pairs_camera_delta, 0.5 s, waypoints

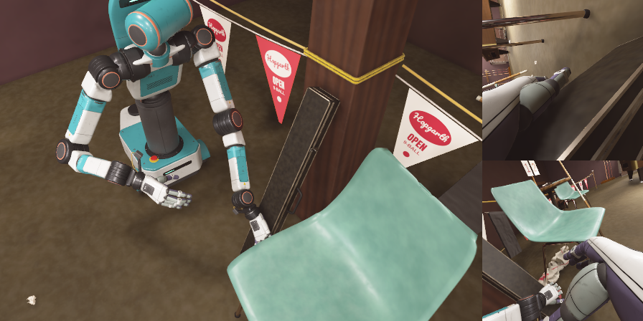R -207 95 1361, 77 1 64, 51 59 -63, 93, tips 15 -10 122, 21 103 119, 4 105 123, -13 105 119, -28 101 98. L 132 324 1611, 72 40 56, 3 -83 56, 0, tips 65 -96 80, 24 -91 110, 5 -93 116, -14 -87 111, -33 -77 96. Camera 1583, -3 -70 -72

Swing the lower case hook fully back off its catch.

R: position x=+0 y=+0 z=+0 | L: position x=+6 y=-9 z=+0 rotation rx=+0.1 ry=+0.0 rz=+0.0 thumb thumb_x=-1 thumb_y=-1 thumb_z=+0 index index_x=+0 index_y=+5 index_z=+0 ring ring_x=+0 ring_y=-1 ring_z=+0
